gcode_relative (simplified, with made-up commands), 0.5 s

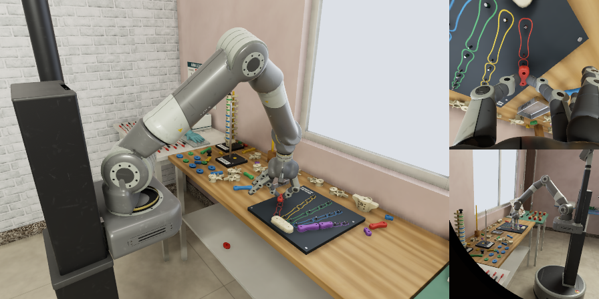R 631 2 56, 14 14 -98, -59 81 3, 9, tips 0 -19 176, 30 115 165, 0 13 178, -30 115 165. Base. Camera -127 -684 644, 53 76 -37, 82 -58 0

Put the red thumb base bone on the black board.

G91 G1 X-0.8 Y-2.8 Z-3.2 A-0.1 B0.1 C0.5 S0.0
